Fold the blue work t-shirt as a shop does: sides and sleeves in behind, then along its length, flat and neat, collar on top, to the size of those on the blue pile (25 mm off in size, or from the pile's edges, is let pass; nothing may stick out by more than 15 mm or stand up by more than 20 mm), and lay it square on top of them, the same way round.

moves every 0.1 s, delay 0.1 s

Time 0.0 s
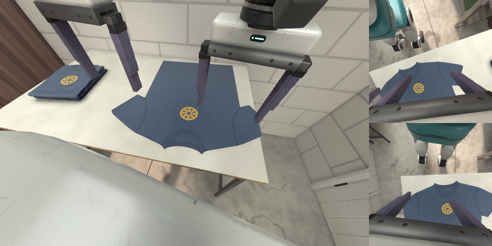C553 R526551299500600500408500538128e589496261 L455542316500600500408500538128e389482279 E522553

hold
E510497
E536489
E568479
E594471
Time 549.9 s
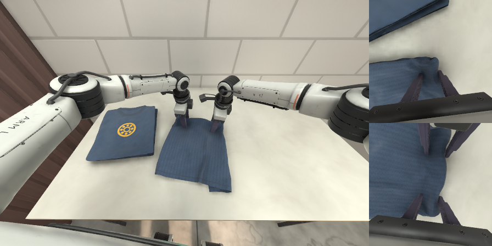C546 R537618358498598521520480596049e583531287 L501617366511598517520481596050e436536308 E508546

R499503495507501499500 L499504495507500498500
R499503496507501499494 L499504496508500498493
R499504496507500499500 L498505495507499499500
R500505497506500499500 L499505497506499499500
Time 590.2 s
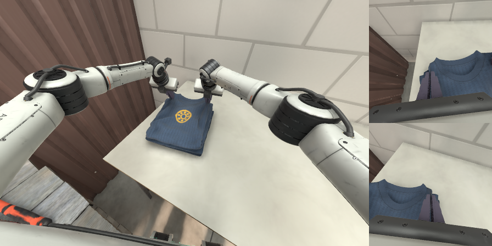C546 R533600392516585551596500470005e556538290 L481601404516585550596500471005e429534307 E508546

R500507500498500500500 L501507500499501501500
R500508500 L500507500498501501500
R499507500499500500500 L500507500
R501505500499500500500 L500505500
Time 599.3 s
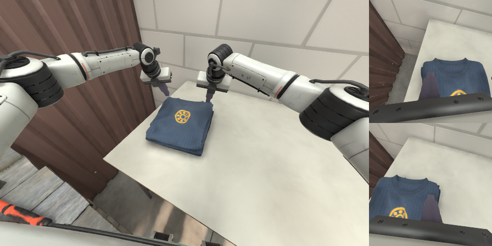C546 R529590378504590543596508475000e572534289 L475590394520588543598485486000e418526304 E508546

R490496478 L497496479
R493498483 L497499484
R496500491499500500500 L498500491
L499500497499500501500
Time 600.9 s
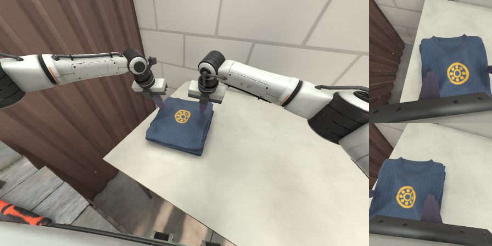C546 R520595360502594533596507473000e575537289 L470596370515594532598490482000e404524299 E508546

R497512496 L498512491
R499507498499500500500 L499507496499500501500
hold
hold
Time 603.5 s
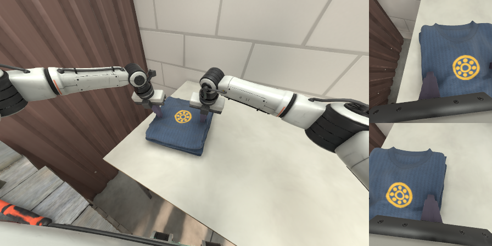C546 R522606357502595531596507473000e578542287 L468606367515595529598490482000e402528298 E508546

R503500499 L498500501
R502500500 L499500501
hold
hold
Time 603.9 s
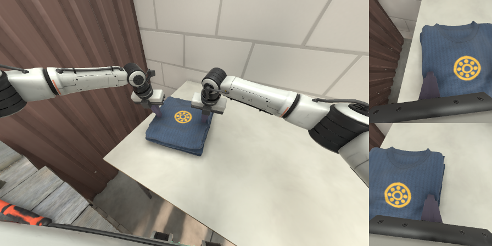C546 R523605357502595531596507473000e579542287 L467605367515595529598490482000e402528298 E508546

hold
R501495500500500499500 L500495500
R501489499 L500489500
R501483499 L499483500500501501500
R502479498501500500500 L499479500e500489499
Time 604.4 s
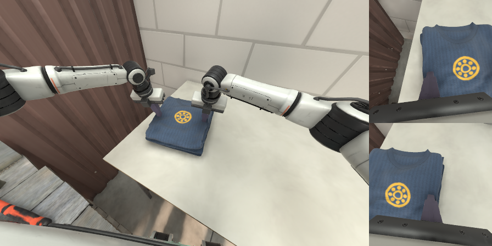C546 R524602357503595531596506473000e580539287 L467602367515595529598490482000e402526298 E508546

R502478497 L498477500e499486498
R501478495501500499500 L498478499
R500478494501500499500 L497479499501500500500
R499478492501500500500 L497479499
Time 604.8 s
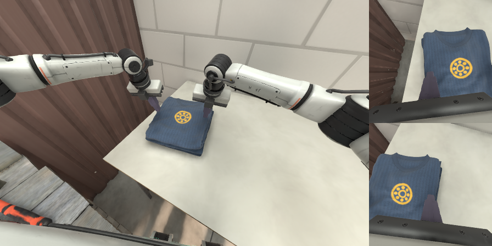C546 R524593355503594533596506473000e581535287 L466593367514595529598491481000e401522297 E508546

R500479490501500500500 L496478499501500499500
R500480490501500499500 L496479499501500499500
R499484491501500499500 L497484499501500500500
R499488493 L498489499501500500500
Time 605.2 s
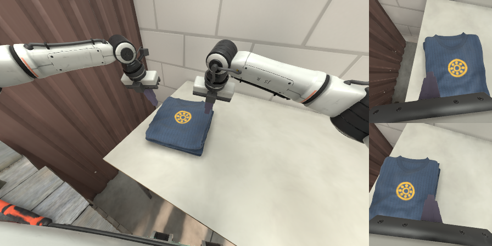C546 R524584351504594535596506473000e584531286 L464584367515594531598490481000e399519295 E508546

R500495496 L499494500
hold
R500500500
hold
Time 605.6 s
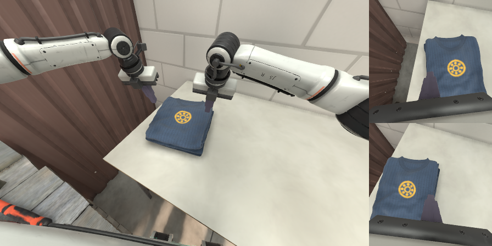C546 R524581349504594535596506473000e584530286 L464581367515594531598490481000e398518295 E508546

R499500501 L500501499
R496502506 L500502493499500501500
R493504513501500500500 L500505487497501501500
R489507519 L501508481496502502500
R486510523501500500500 L502511476494502502500e499498499
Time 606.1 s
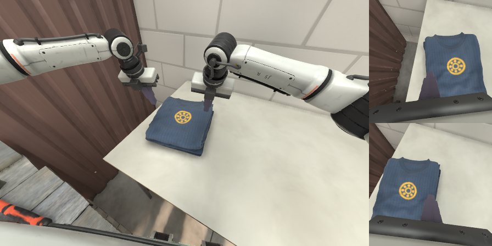C546 R522582352504594535596506473000e581530287 L464582364514594530598491481000e398519294 E508546

R484512524502500500500 L502513475494502502500
R484513522 L502513477494502503500
R484514520502500500500 L502515479493503503500
R484516519502500500500 L503516481493503502500
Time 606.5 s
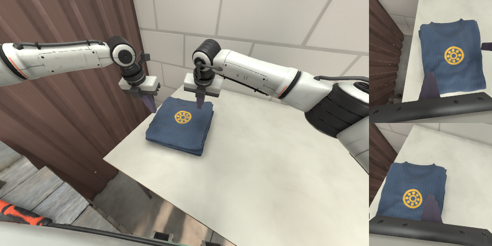C546 R515588363504593537596506473000e568533290 L465588352511597520597493478000e397519294 E508546

R484517518503500500500 L503518482494501502500
R484518516503500499500 L502519485495500502500
R487516512503500499500 L502516489495500501500
R490512508 L501511493496500501500
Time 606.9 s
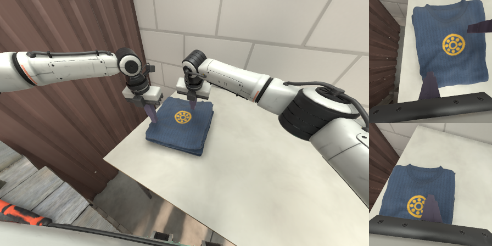C546 R508596370505592539596506473000e557536290 L466596345509599511597494477000e399522296 E508546

R495507504 L501506497
hold
L500500500
hold
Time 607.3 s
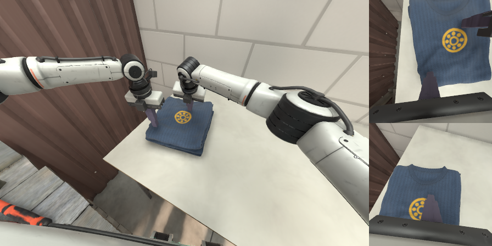C546 R506598372505591541596506473000e555537290 L466599344508599509597494477000e399523296 E508546

hold
R500501500 L500501500
R501502500 L500503500
R501504500 L499505500
R500505500 L499505501
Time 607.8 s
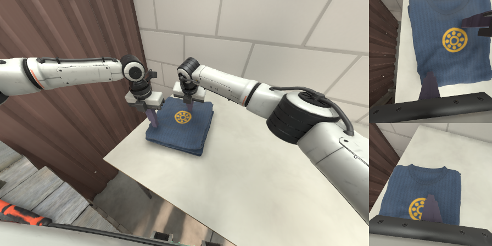C546 R507599372505591541596506473000e555537290 L466600344508599509597494477000e399523296 E508546

R500505500 L500506501
R500505500 L500506500
R501505500 L500506500e500500500
R500505500 L500506500e500500500
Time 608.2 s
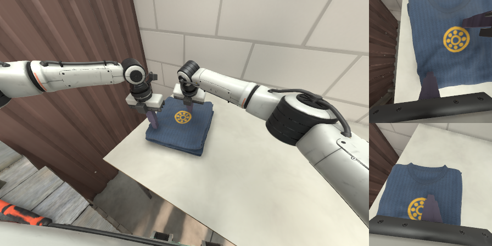C546 R507601372505591541596506473000e555539290 L466602344508599509597494477000e399524296 E508546

R500506500 L500505500e500500500
R500506500 L500506500
R500505500 L500505500
R500505500 L500506499
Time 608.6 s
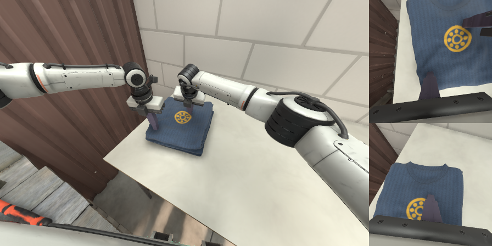C546 R507604372505591541596506473000e555540290 L466605344508599509597494477000e400525296 E508546

R500505500 L500506498
R500505500 L499505498
R500504500 L499504499
R500503500 L500504499
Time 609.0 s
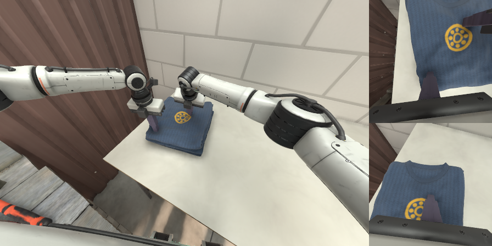C546 R507606372505591541596506473000e555541290 L466607343508599509597494477000e399525296 E508546

hold
hold
hold
R500495499 L500495500
R500488499501499500500 L499488500500501499500
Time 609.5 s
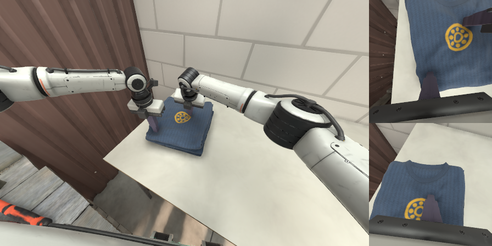C546 R507606372505591541596506473000e555541290 L466607343508599509597494477000e399525296 E508546

R500481499 L499480500
R501478498500500500510 L499476500501500500510
R501479496498500501508 L500477501501500500508
R503481495497500501511 L499481502501500500511
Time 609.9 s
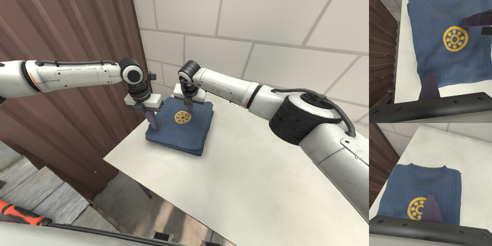C546 R507598371505591541596507474000e557536291 L466599343509599510597494476000e398522295 E508546

R503483493497500501500 L498482503502500499500e497489496
R504484490497500501506 L497483502502500499516e497489496
R506484487497500501500 L497483502e498492497
R507484485497500500505 L497483503501500500515e497496497
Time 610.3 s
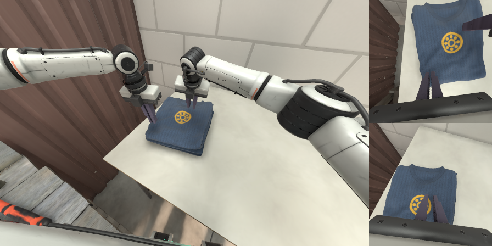C546 R508590367503593537596507474016e561533291 L465591344510599512597493476010e396518293 E508546

R508485482497500500500 L496484504502500500500e497496497
R508486479497500501506 L495485505502500499506
R510488477496500501500 L496487505502500499500
R511489475496500501505 L495488505502500500505
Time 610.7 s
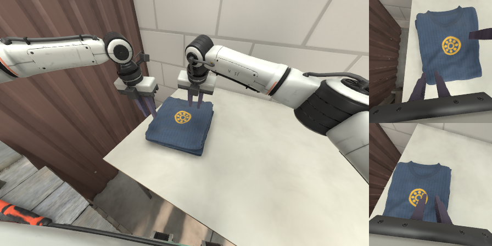C546 R512584359502594533596507474027e570530290 L463584346511598515597493476027e395517292 E508546

R512490473497500501500 L494490506
R512491470497500501505 L494491507501500499505
R513493468496500501500 L494492507502500499500
R514495467496500501503 L493494507502500500503
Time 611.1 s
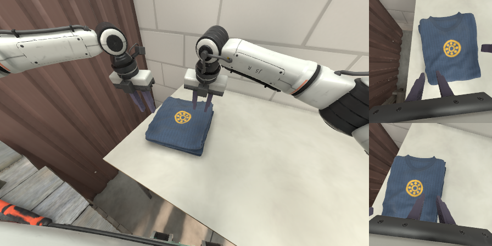C546 R517579347501596529596508473037e581529287 L460579349511598517597493476037e393516291 E508546

R512497472497500500500 L495497506502500500500
R508499480497500500500 L496499505
R504500489
L499500501
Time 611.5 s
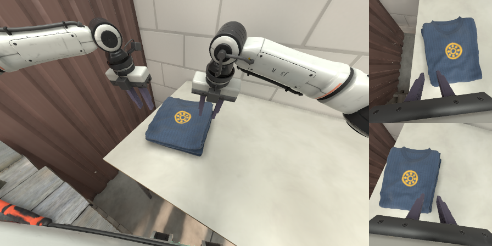C546 R522578336500597526596507473040e587529285 L458578351512597519597493476040e393516290 E508546

hold
hold
R502497493500501499505 L495497496500500500505
R505493485499501499515 L490493492500500501515
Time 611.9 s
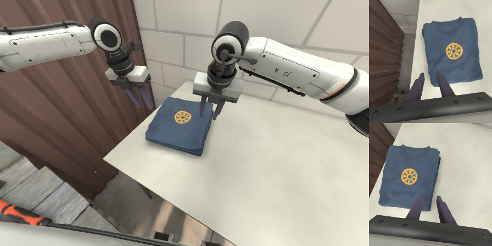C546 R522578334501597525596507472040e587529285 L457577350511598519597493476040e392516289 E508546

R507488476499501499500 L484488487500499502500
R509486469498502498525e512482493 L480486484500499502513
R511485467498502498500e514472490 L478484483501499502500
R511484466498502498510e514474489 L477484482500500502510
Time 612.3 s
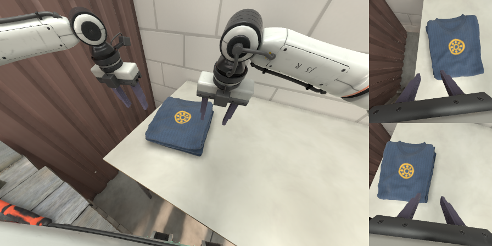C546 R526572322503597524595504470065e593522281 L449572344509598520597496477066e385515283 E508546

R510484466497502498500e512473488 L478484482500500502500
R510485467497502498505e509476489 L479485483500499502505
R508487473498502499500e508484491 L482488486500499502500
R506491481498501499500e507487492 L487492490
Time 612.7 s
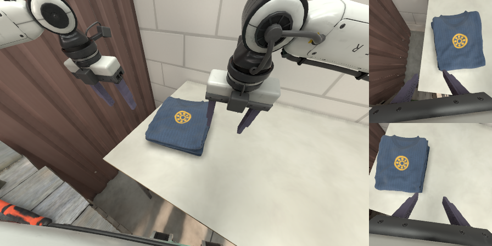C546 R530565309506598521595501467080e598513277 L440565337506598521597499477081e379514276 E508546

R503496491e502492496 L494496495499500501500
R501499497e500497499
R500500500
hold
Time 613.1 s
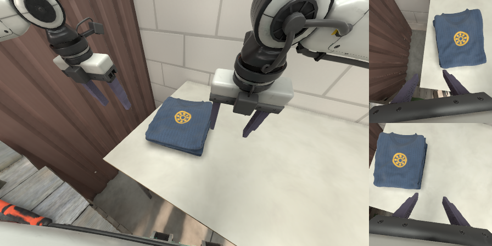C546 R531564306507598520594500467080e599511275 L438564335505598520597500477081e378514275 E508546

hold
hold
hold
hold
